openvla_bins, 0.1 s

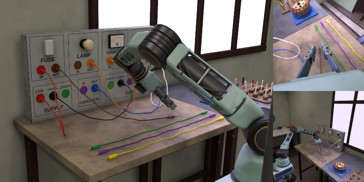R 133 51 1414, 63 61 48, 42 26 -87, 25. Base. Camera 504, 2 -96 -28

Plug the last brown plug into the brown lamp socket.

127 134 130 128 128 128 46 128 128 128
